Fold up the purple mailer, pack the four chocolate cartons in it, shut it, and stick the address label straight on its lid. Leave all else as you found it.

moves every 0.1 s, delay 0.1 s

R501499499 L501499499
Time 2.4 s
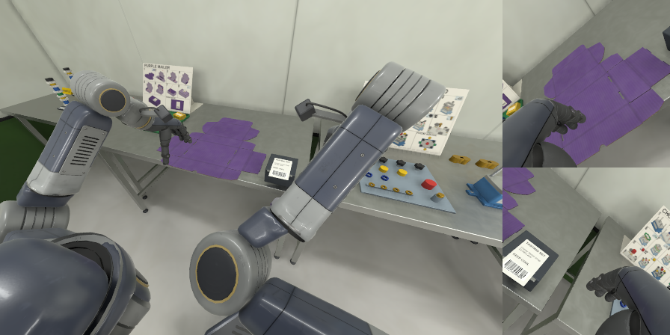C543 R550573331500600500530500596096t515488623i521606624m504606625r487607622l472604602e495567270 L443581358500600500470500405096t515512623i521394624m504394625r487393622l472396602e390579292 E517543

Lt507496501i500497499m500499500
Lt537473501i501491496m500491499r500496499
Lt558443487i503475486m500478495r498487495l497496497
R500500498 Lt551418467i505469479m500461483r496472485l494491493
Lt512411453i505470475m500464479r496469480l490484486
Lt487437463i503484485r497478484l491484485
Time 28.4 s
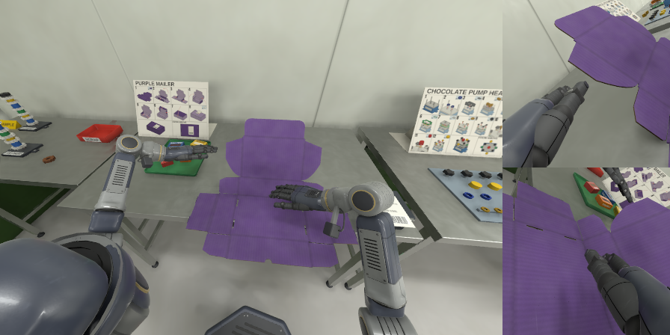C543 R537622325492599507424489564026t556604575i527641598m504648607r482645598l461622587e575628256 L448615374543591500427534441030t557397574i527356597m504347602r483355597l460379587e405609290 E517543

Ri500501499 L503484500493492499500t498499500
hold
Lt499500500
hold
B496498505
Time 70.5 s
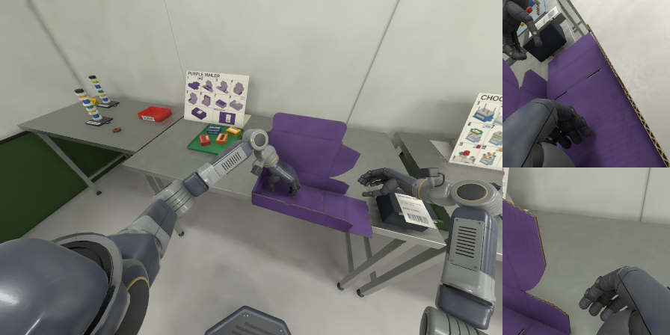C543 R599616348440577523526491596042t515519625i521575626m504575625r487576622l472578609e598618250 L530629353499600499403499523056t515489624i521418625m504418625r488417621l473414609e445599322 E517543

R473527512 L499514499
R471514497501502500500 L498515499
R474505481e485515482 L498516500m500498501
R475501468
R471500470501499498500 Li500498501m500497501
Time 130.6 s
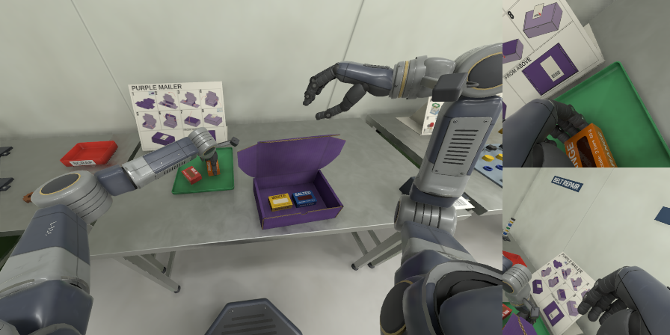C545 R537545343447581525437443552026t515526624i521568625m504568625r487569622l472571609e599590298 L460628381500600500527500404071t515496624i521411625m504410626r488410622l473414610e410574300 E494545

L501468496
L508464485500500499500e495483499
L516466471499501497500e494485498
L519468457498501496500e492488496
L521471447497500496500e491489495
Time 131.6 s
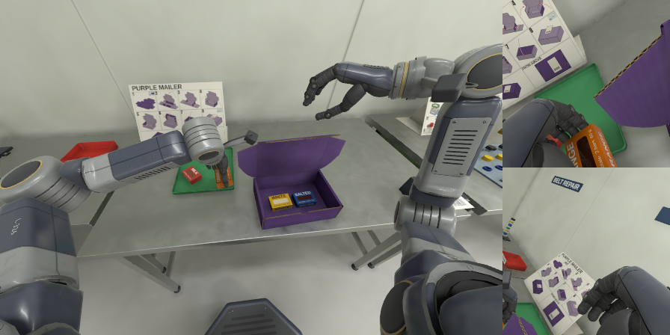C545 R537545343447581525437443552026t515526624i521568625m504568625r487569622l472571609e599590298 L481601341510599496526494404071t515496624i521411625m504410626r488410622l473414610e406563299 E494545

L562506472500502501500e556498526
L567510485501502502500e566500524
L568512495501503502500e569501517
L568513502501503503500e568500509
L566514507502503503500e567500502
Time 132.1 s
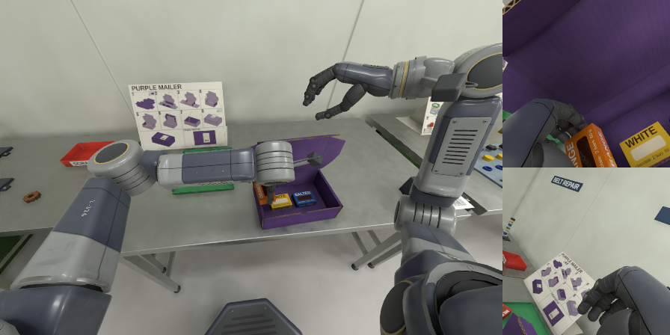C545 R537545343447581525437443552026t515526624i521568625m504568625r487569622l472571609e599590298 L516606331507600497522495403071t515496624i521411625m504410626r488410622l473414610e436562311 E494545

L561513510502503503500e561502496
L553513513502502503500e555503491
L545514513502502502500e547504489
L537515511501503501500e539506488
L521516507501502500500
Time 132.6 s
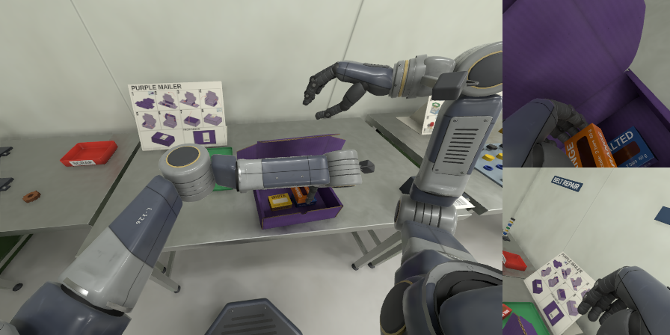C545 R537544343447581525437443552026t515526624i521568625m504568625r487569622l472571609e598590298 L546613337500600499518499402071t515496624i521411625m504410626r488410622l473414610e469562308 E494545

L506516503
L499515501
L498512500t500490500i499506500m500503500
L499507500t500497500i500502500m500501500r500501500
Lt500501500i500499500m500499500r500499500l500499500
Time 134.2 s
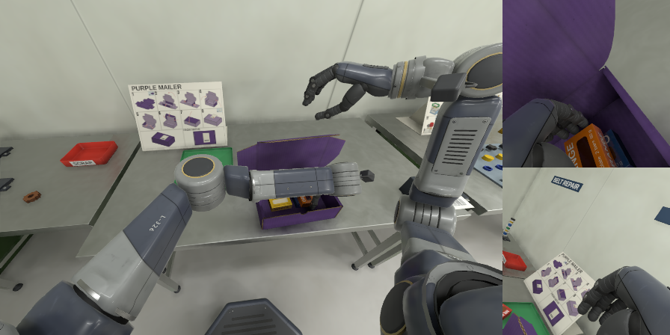C545 R537545343447581525437443552026t515526624i521568625m504568625r487569622l472571609e598590298 L549622339500600500516500401087t514504624i521402625m504402626r488402622l472402606e475568306 E494545

L477472491499510500500t501495501m500501500e469486511
L460483485499514500500t500496500i500503500m500503500r500502500l500503501e449491514
L446487482498515500500i500501500m501500500r500503500l500503501e435493511
L439488480497514500500t500494501i500503501m500502500r500505500l500504502e430497506
L435488481498514500500t500496500i500505500m500505500r500504500e425498497
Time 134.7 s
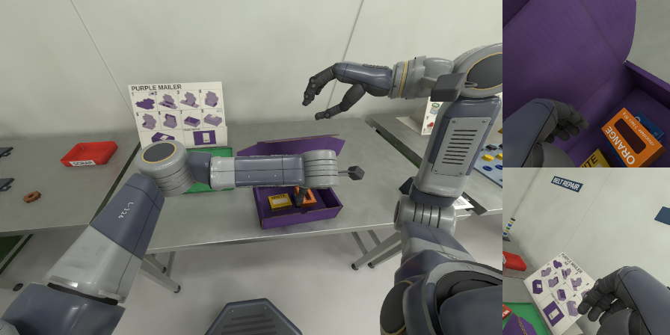C545 R537545343447581525437443552026t515526624i521568625m504568625r487569622l472571609e598590298 L533610334500600498497498400079t515499625i521406625m504405626r488405622l473405607e453562311 E494545

L434490484498515500500i500504500r500503500e423501489
Re500500501 L433491490498515501500m500505499e421503479
L432492496498516501500t500499500m500501500e422504469
L434494504499517501500t500493500i500503500m500502500
L437494512500517500500t500501500i500501500m500501500
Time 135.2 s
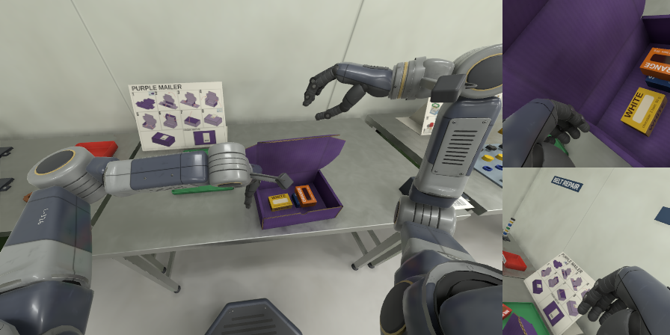C545 R537545343447581525437443552026t515526624i521568625m504568625r487569622l472571609e599590298 L498605327499600496469495405070t515495625i521410626m504410625r488410622l473408608e411562303 E494545

L441496521500516500500t500502500m500501500
L446497529501516500500i500499500e465514462
L450498536502516500500e479512473
L452498539502515499500e489512483
L452498540502514499500
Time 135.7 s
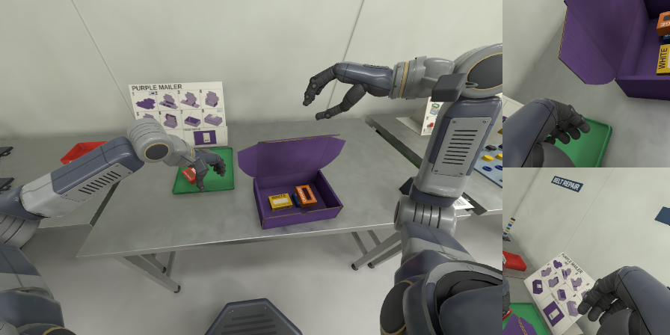C545 R537545343447581525437443552026t515526624i521568625m504568625r487569622l472571609e599590298 L467603341499600497441497419069t515496625i521411626m504411625r488410622l473408608e387570281 E494545

L452498541502514500500
L452498541501514500500
L454497538501514500500
L468497526502510500500
L484498512
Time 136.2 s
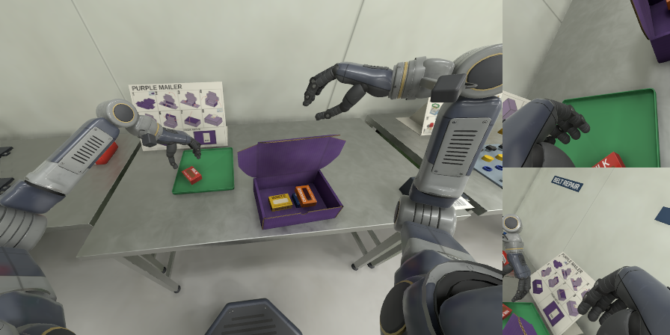C545 R537545343447581525437443552026t515526624i521568625m504568625r487569622l472571609e599590298 L441602364500600499422500437070t515496625i521411626m504411625r488410622l473408608e389574283 E494545

L495499503501501501500
hold
hold
L499500499500500500500
hold
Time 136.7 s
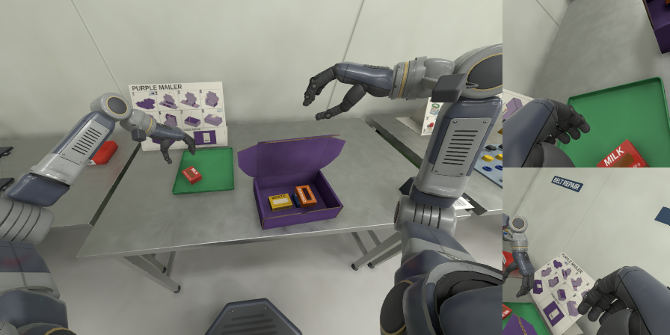C545 R537545343447581525437443552026t515526624i521568625m504568625r487569622l472571609e599590298 L437602367500600500420500440070t515496625i521411626m504411625r488410622l473408608e390573284 E494545

L500499499
L501503499t500501500i500499500r500501500l500501500e500498501
L504524502500498500500t500497500i500502500m500501500e501509499
L507545505500496500500t500498500i500501500r500502500e504521499
L507549504500495500500
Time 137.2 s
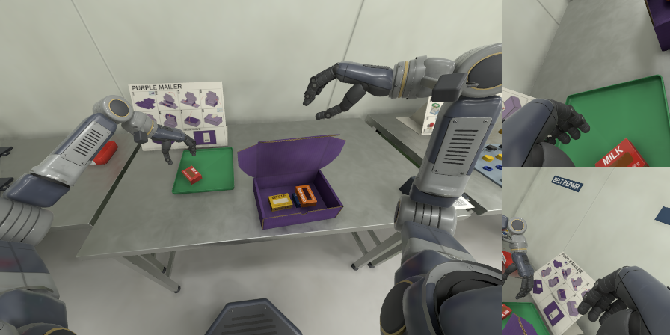C545 R537544343447581525437443552026t515526624i521568625m504568625r487569622l472571609e599590298 L437606368500600500420500440070t515496625i521411626m504411625r488410622l473409608e390574284 E494545

L504540501500496500500t500499500i500502500m500503500r500503500l500502501
L502530499t500498500i500501500m500501500
L500522499t500493500i500503500m500502500r500505500l500506501
L500512499t500497500i500504500m500505500r500505500
Lt500497500i500504500r500505500l500504500
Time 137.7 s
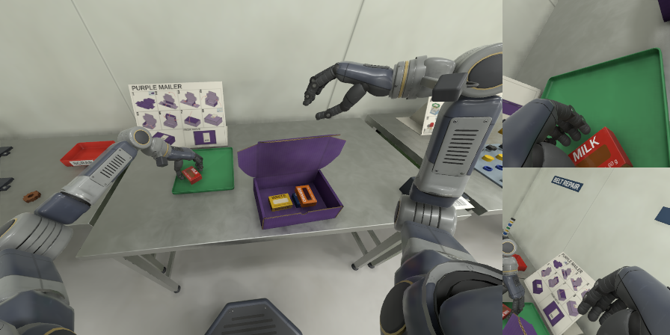C545 R537545343447581525437443552026t515526624i521568625m504568625r487569622l472571609e599590298 L439627369500600500424500435064t515492625i521413626m504413625r488414622l473412609e392585282 E494545

Lt500497500i500504500m500505500r500505500l500503500
Li500505500m500505500r500505500l500504500
Lt500497500m500505500r500505500
Lt500497500i500505500m500505500r500505500l500503500
Lt500496500i500505500m500505500r500505500l500503500
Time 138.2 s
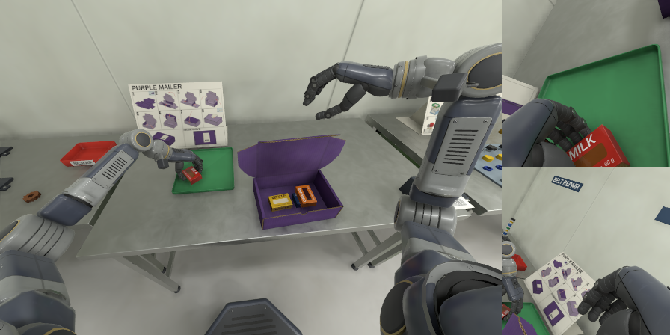C545 R537545343447581525437443552026t515526624i521568625m504568625r487569622l472571609e599590298 L439628369500600500424500436051t515487625i521421626m504421625r488422622l473419610e392586282 E494545

Lt500496500i500506500m500505500r500505500l500503500
Lt500499500i500501500m500501500l500505500
Lt500494499i500502499r500501500l500505500
Lt500489498i500503499m500501499r500501499
Lt500486498i500505499m500502499r500502499
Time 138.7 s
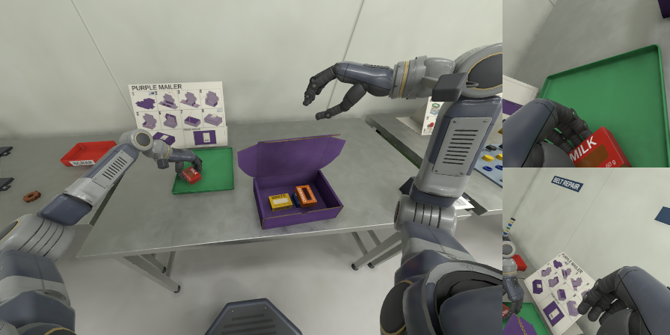C545 R537545343447581525437443552026t515526624i521568625m504568625r487569622l472571609e599590298 L439628369500600500424500436048t516487625i521424626m504425626r488427622l473425610e392586282 E494545

Lt500488498i500506499m500503499r500502499
Lt500488498i500508499m500504499l499502500
Lr500501500
Li500507499
L500497499
L500484499
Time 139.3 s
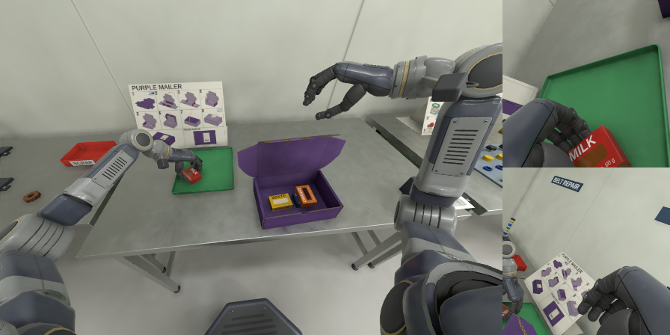C545 R537545343447581525437443552026t515526624i521568625m504568625r487569622l472571609e599590298 L439628369500600500424500436046t516485624i521424625m504425625r488426622l472428610e392586282 E494545

L502471497501499500500e496484503
L514473486501494500500
L528482474501488500500
L539486465501487500500
L544487461502489500500t499488498
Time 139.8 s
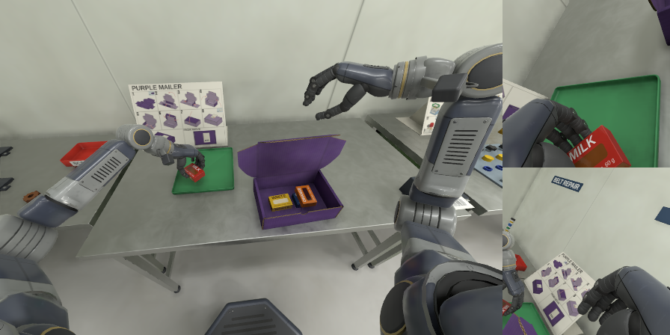C545 R537545343447581525437443552026t515526624i521568625m504568625r487569622l472571609e599590298 L448617362500600501432501427046t516485624i521424625m504425625r488425622l472428610e388582279 E494545

L547487460502489500500e498491501
L550486460501489499500e504487511
L551487461501489499500
L552487464500487499500
L555486470500485499500
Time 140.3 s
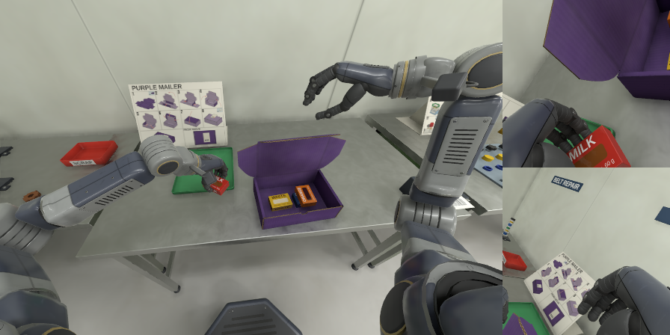C545 R537544343447581525437443552026t515526624i521568625m504568625r487569622l472571609e599590298 L474610340499600505449504414046t515485624i521424625m504425625r488425622l472428610e389577282 E494545

L558486477499483500500e553480550
L561488487498480499500e567480549
L563492498498478499500e577484542
L562501505498478499500e580491530
L558508508498479499500e576497519
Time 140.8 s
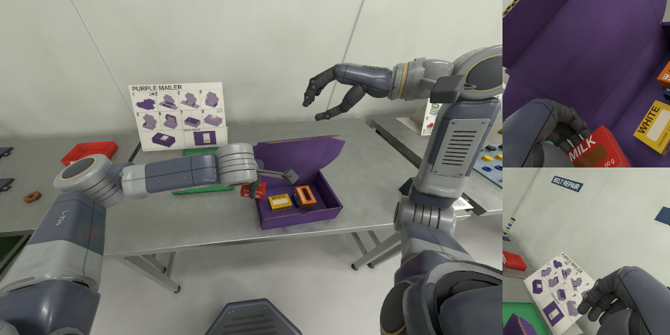C545 R537545343447581525437443552026t515526624i521568625m504568625r487569622l472571609e599591298 L507605333499600502483502402046t515485624i521424625m504425625r488425622l472428610e420568307 E494545

L548517506499481499500e564504508
L536524504499483499500e550509502
L520527502500487499500
L508527500500492499500
L502521500501496499500
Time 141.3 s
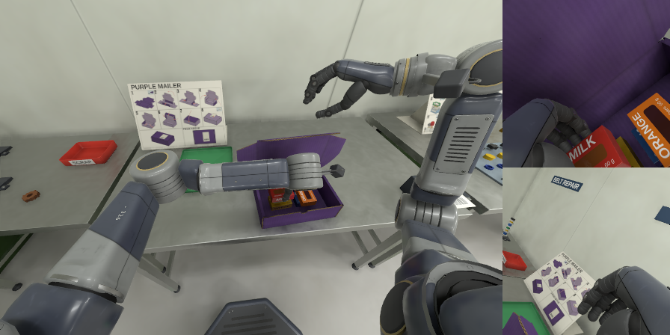C545 R537543343447581525437443552026t515526624i521568625m504568625r487569622l472571609e599589298 L527615336499600500514500401046t515485624i521424625m504425625r488425622l472428610e451569311 E494545

L499516498t500491500i500505500m500503500
L499508498t500497500i500502500m500501500r500501500
Lt500501500i500499500m500499500r500499500l500499500
Lt500502500i500498500m500498500r500497500l500497500
Lt500503500i500496500m500496500r500496500l500496500
Lt500504500i500496500m500495500r500495500l500495500
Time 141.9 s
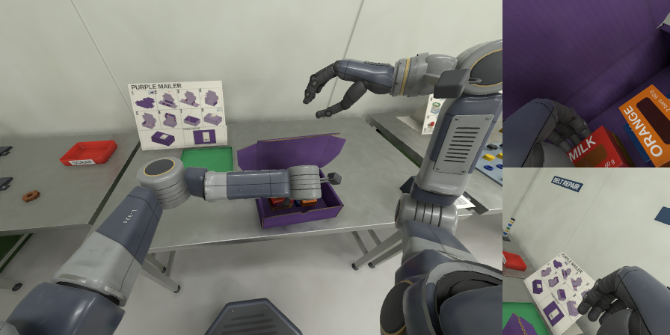C545 R537544343447581525437443552026t515526624i521568625m504568625r487569622l472571609e599589298 L527621336500600500516501401049t515487624i521423625m504423625r488424622l472427610e453573311 E494545

Lt500505500i500493500m500492500r500491500l501489500
hold
Lt500502500
Ll500496500
hold
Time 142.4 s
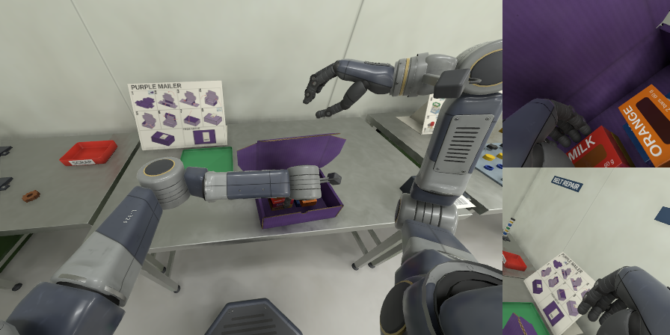C545 R537544343447581525437443552026t515526624i521568625m504568625r487569622l472571609e599589298 L527621336500600500516500401062t515492624i521415625m504415625r488414622l473415610e453573311 E494545

hold
Ll500499499
Ll499498499
Ll500499499
L499496499t500499500l500501500
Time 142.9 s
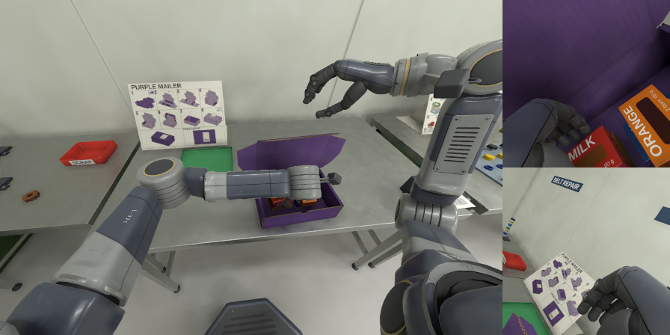C545 R537544343447581525437443552026t515526624i521568625m504568625r487569622l472571609e599589298 L527621336500600500516500401062t515492624i521415625m504415625r488414622l473412609e453573311 E494545

L498482499500500499500
L495466498500499498500t500496500i500503500m500503500r500503500l500504500
L484459493501499495500t500495500i500502500m500501500l500503500e482486502
L471457488502498491500t500497500i500503500m500503500l500503500e464488501
L461453487502498488500t500498500m500501500r500504500l500503500e451489499
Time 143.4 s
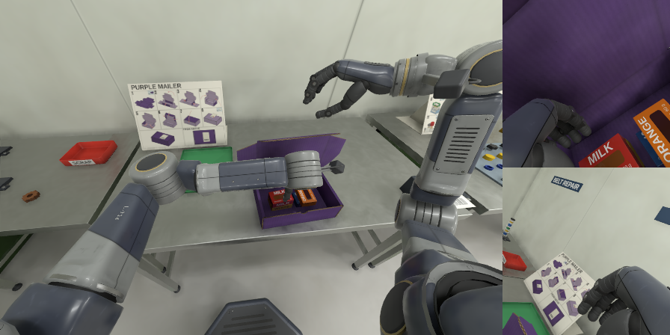C545 R537544343447581525437443552026t515526624i521568625m504568625r487569622l472571609e598589298 L524609335504600501517500401058t515489624i521417625m504416625r488416622l473415609e449569311 E494545

L456450487501499486500t500494500i500504500m500503500r500506500l500505500e444480494
Re501500500 L453450490500499484500t500496500i500505500m500505500e436478486
L450450493499499483500t500496500i500505500m500505500r500505500l500505500e431481477
L445456498498499482500t500496500i500505500m500505500r500504500e432503470
L442461504498499481500i500505500m500505500r500505500l500505500e437520464
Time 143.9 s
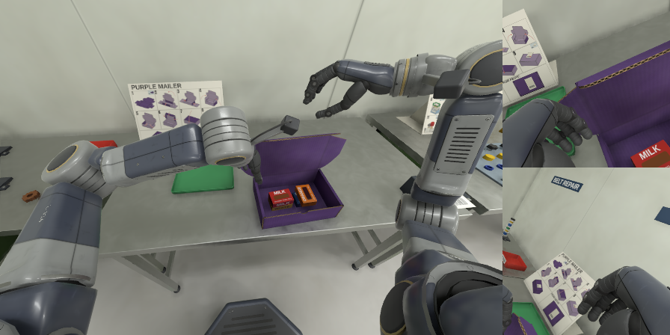C545 R537543343447581525437443552026t515526624i521568625m504568625r487569622l472571609e599589298 L501582330531595503520497402047t515484624i521422625m504421625r488423622l473421609e417559305 E494545

L438472513498499480500t500496500i500505500m500505500
L437481522499498480500t500496500i500505500m500505500r500505500l500505500
L438491530501497481500t500496500i500505500m500505500
L441502535502495483500t500496500i500504500m500505500r500504500l500504500e483544465
L445511539503493485500t500496500e492539471
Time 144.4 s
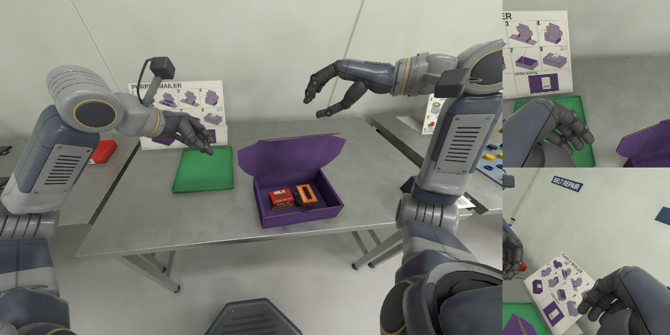C545 R537543343447581525437443552026t515526624i521568625m504568625r487569622l472571609e600589298 L470568340564577503520488403034t515478624i521430625m504429625r488430622l473428609e391578284 E494545

L449516542505492487500i500502500m500501500e499536477
L454521545507490488500i500501500m500501500e505534483
L458524546509488490500e510531488
L462526547511486492500e514529492
L466526547512485493500e516526496
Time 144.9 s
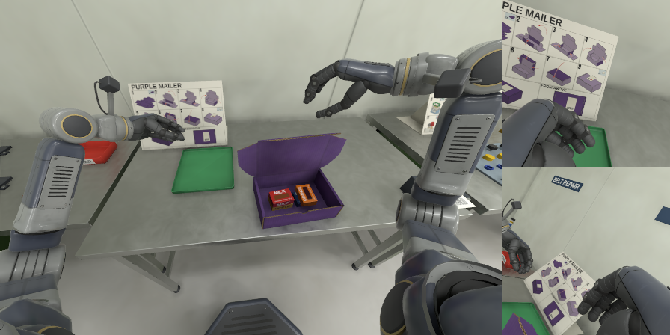C545 R537543343447581525437443552026t515526624i521568625m504568625r487569622l472571609e600589298 L443576365579557522533491406027t515475624i521433625m504432625r488432622l473430609e391598272 E494545

L473524543510488493500e516520501
L480518536508491493500e514512505
L490510521505495496500
L499502506502498499500
hold
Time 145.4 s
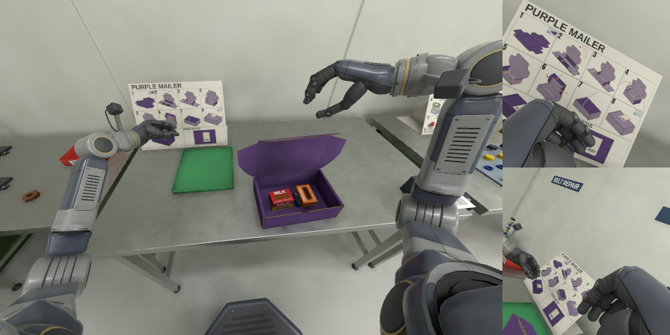C545 R537544343447581525437443552026t515526624i521568625m504568625r487569622l472571609e600589298 L428588386579542545550501413027t515474624i521433625m504432625r488432622l473430609e398607272 E494545

hold
hold
L501499500
B498498500
B494491501
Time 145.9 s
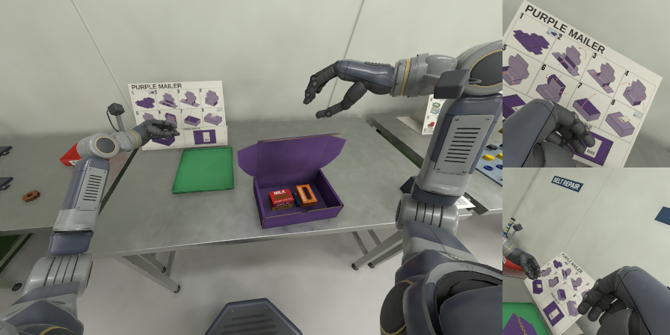C545 R537544343447581525437443552026t515526624i521568625m504568625r487569622l472571609e600589298 L429587387578542546550501413027t515474624i521433625m504432625r488432622l473430609e398607272 E494545

B487481503
B480471505
B473463506
B469457506
B466452507
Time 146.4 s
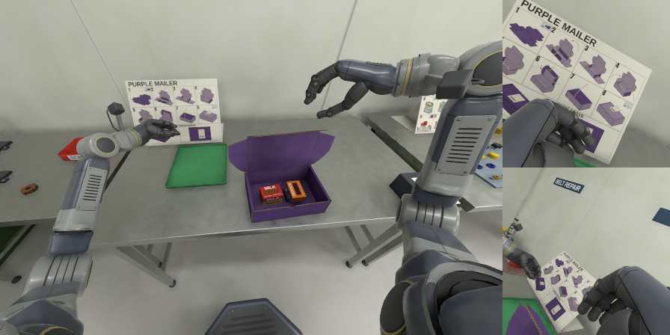C545 R538544342447581525436443552026t515526624i521568625m504568625r487569622l472571609e601589297 L429587386578542546550501413027t515474624i521433625m504432625r488432622l473430609e399607272 E494545

B464449507
B464449507
L501499499 B465450507
B467453507
B470458507
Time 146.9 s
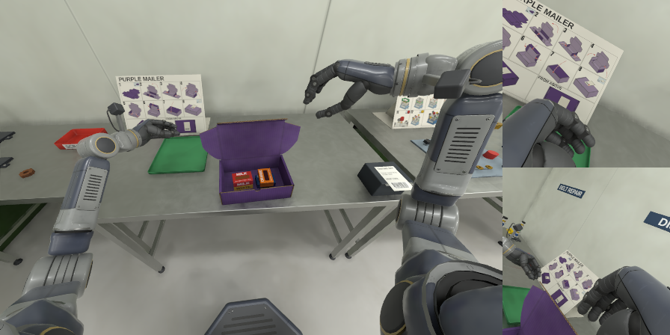C545 R537544343447581525437443552026t515526624i521568625m504568625r487569622l472571609e599589298 L429587387578542546550501413027t515474624i521433625m504432625r488432622l473430609e398607272 E494545

B475464506
B480472504
B486482502
B494492501
hold
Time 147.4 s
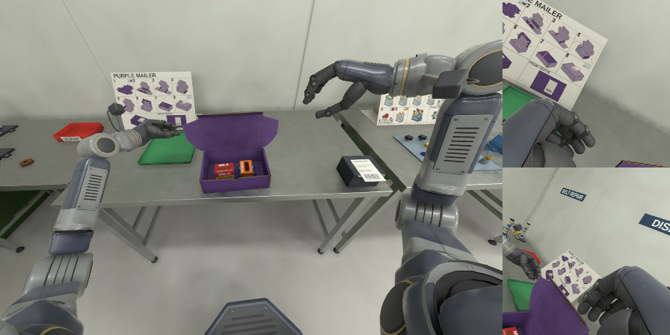C545 R537544343447581525437442552026t515526624i521568625m504568625r487569622l472571609e598589299 L428587387578542546550501413027t515474624i521433625m504432625r488432622l473430609e397607273 E494545

hold
hold
hold
hold
hold
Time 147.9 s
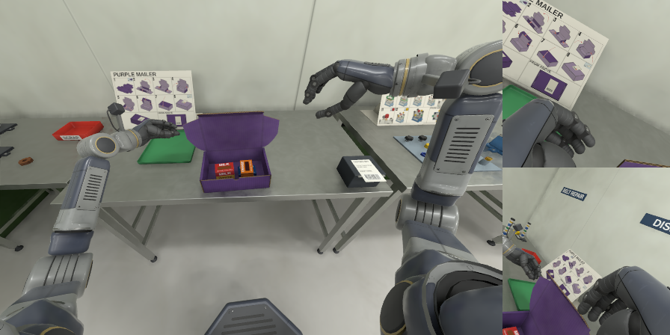C545 R537544343447581525437443552026t515526624i521568625m504568625r487569622l472571609e600589298 L429587387578542546550501413027t515474624i521433625m504432625r488432622l473430609e398607272 E494545

hold
hold
hold
R501511514492507507500
R502524531484514515500
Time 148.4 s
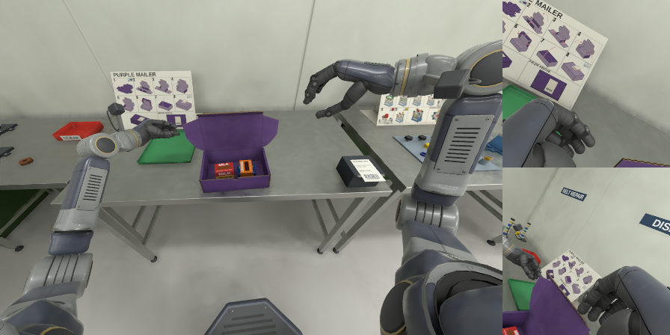C545 R537544343447581525437443552026t515526624i521568625m504568625r487569622l472571609e600589298 L429587387578542546550501413027t515474624i521433625m504432625r488432622l473430609e398607272 E494545

R502532540481517518500
R501534543481518518500
R501536545481518518500
R501537547481518518500
R501538548481518518500e485517497
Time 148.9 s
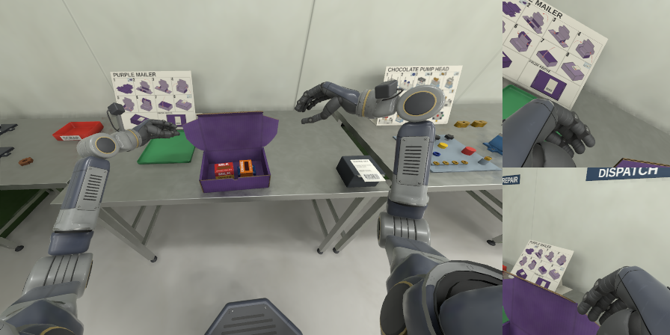C545 R537560364429568518475452584026t515526624i521568625m504568625r487569622l472571609e592604294 L429587387578542546550501413027t515474624i521433625m504432625r488432622l473430609e398607272 E494545

R502538548481518518500
R502537547481518518500
R501535544481518518500
R501529536485515515500
R501520525489511511500
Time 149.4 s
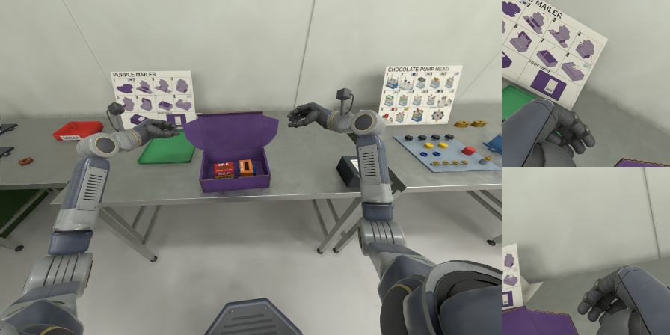C545 R537580391415548522517486598026t515526624i521568625m504568625r487569622l472571609e583611294 L429587386578542546550501413027t515474624i521433625m504432625r488432622l473430609e398607272 E494545

R501510513494506506500
hold
hold
hold
hold
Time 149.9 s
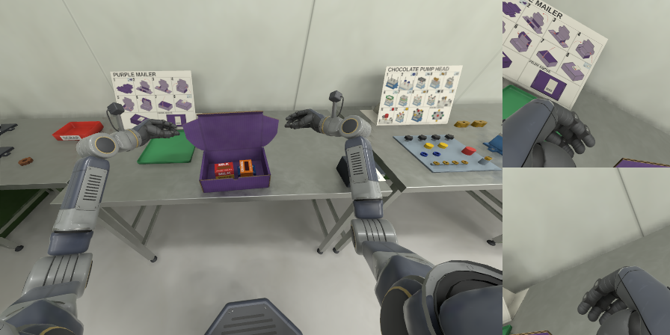C545 R538586398413542526528499596026t515526624i521568625m504568625r487569622l472571609e580612296 L429587386578542546550501413027t515474624i521433625m504432625r488432622l473430609e398607272 E494545

hold
R486499496r500497500l500497500 L513496499500502500500t500499500i500501500m500501500r500503500l500503500
R472498493500501500500t501505499i500498500r500495500l500495500 L526493499501503500500t500494499i500503499m500502499r500505500l500505500
R471499493500502500500t500504500i500496500m500496500 L527495499501500500500t500495500i500505500m500505500
R478499494500503500500i500496500r500495500l500495500e494503499 L521498499500498500500m500505500r500505500l500505500
R483499496500503500500t500502500i500496500m500496500e496502499 L515499499500497500500t500497500i500503500r500503500
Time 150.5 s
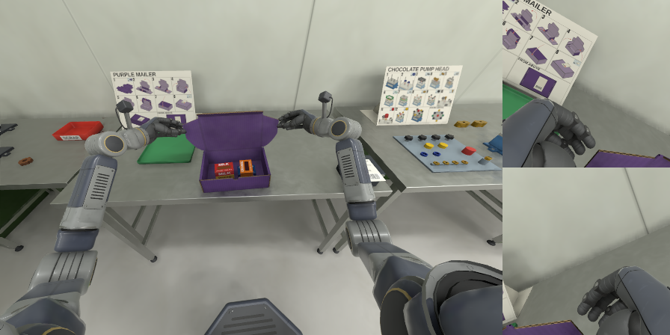C545 R529585396413542527529499596022t515529624i521566625m504567625r487564622l472567609e577613296 L437585386579542545549502413021t515471624i521435625m504434625r488436622l473434609e400607274 E494545

R488499497501503500500t500503500i500496500m500496500 L511499499500497500500t500499500i500501500m500501500
R493500497t500501500i500499500m501500500 L506500499t500494498i500503499m500501499
R498499498t500505499i500498499m501499500 Lt501490497i500506498m500503499r500502499
Rt501510497i500495498m500498499 Lt501487496i500507498
Ri500495499r500495500l500496500 L500499499t500494499i500503500l500504500
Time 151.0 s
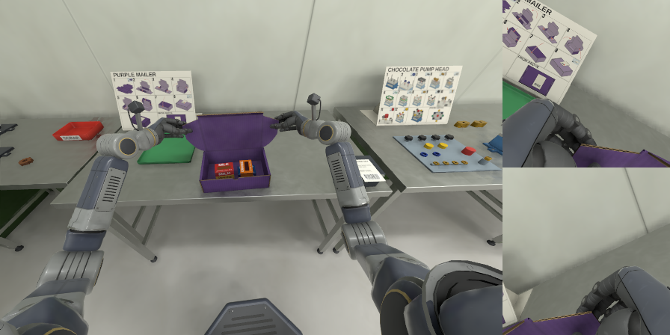C545 R523586395415542531533498594015t515532624i521561625m504563625r487562622l472563609e575615295 L442586387577542548552502414010t516464623i521440624m504439625r488439622l473437609e402608275 E494545

Rt501508497i500496499m500497499 Lt500495499i500502500
Rt501506498i500497499r501497499 Lt500495499
Rr501496499 Lt500494498i500504499m500503500l500503500
Rm500499500l500499500 Lt500494498
Rr500497499
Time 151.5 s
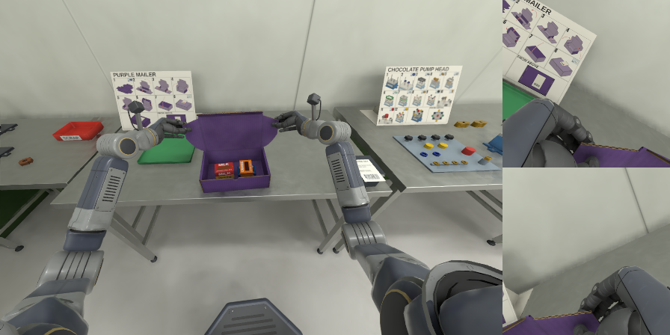C545 R523586395414542531533498594002t516540622i521556623m504559624r488560622l472559609e575615295 L442586387577542547552502414001t516459622i521445624m504441625r488438622l473442609e402608275 E494545

Rt500505499i500498500r500496499 Lt501493498i499504499m500503499l500502500
Rm500499500l500499500
Rt500506498
Rt501507498i500497499m500498500l500498500 Lt501492498i500504499l500501500
R500500498499502500500 L501499498500498500500m501503499
R499500493499511500500 L503500493500489500500i500505498l500501500
R497500487500520500500l500499500 L505501488500480500500t501492497i500506498m500504499l500502500
R495501481500524501500t500507497 L509501483500476499500t500492497m500505499r500502499
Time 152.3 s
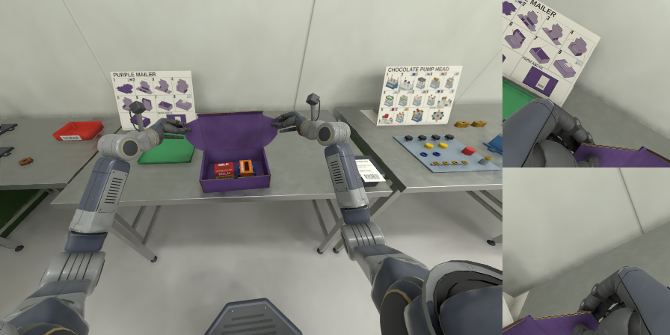C545 R523586395417542536540498592001t516541622i521555624m504558624r487560623l472557609e574616294 L442586386574542553558502418000t516458623i521445625m504442625r488438622l473445609e403610274 E494545

R492501478500524501500r501495498 L512501481500476499500e522517501
R486501477501521501500t501507498 L517501481501479500500
R481501478501517501500m500497499 L522501482501482500500
R477502481501513501500i499496499 L527502485501486499500
R475503484502511501500i499494498r500498499 L529503490502489499500t501492497i499508497
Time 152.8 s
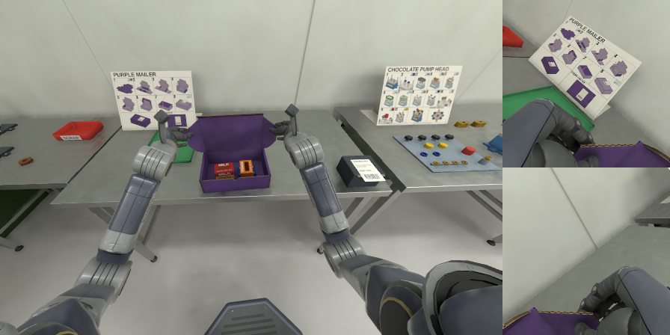C545 R520586385438540567573498568000t516543622i521556624m504558624r488558622l473556609e563624288 L447586378546540579586502449000t516458622i521444625m504443625r488440621l473447609e415619274 E494545

R475506484504509501500i499492498r500499500l500499500 L529506491504491500500
R477510484506506501500m500499500 L527509490506494501500i499508497m500502499
R485515482508503501500t499507497i500493498e498513477 L521514487507497501500t499490496m500501499e510513485
R491519480508500501500m500499500r500499500 L516518484508500501500
R493522481508498501500i500490497 L513522483509502501500
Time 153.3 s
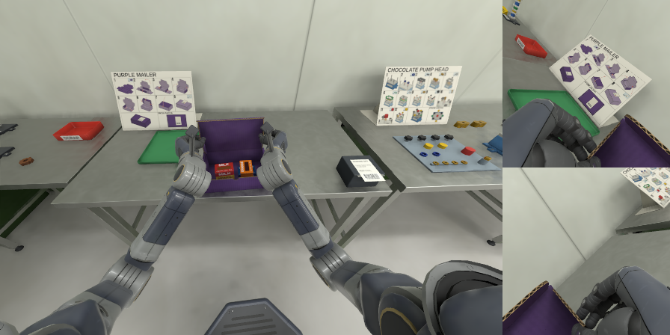C545 R512588377450531581584493554004t518540623i520560626m504558625r488556621l473555609e556629283 L457588372531532590594506465003t517460623i520441626m504443625r488440621l473447609e424624274 E494545

R494525482509497501500t498507497 L511524483508503501500
R495528483508497501500 L510528485508503501500
R496529486508497501500 L509529487508503501500
R496527489508497500500 L508527489507503501500
R497522491506497500500 L506522491507503502500
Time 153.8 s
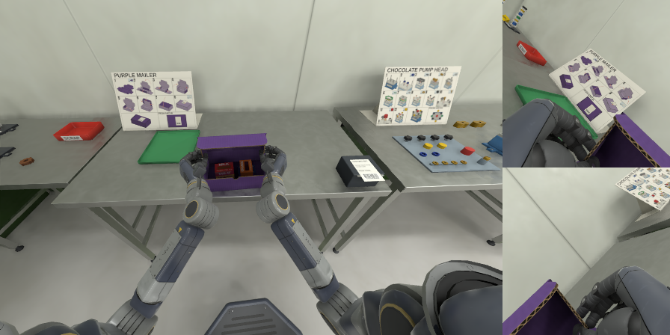C545 R512599369450515585584486552004t516541622i521562626m504558625r488555621l473555609e556637259 L459599363529515594594514468003t516459623i521439626m504442625r488440621l473447609e432635251 E494545

R503515494503498500500 L499516493
R509509498501498500500 L493510495500503500500t500492497m500504499
R507505499i499486495r500499500l497500500 L494506497t501492497i500515495l496500500
R502502499l498500500 Ll494500500
Lt502491497i499512496
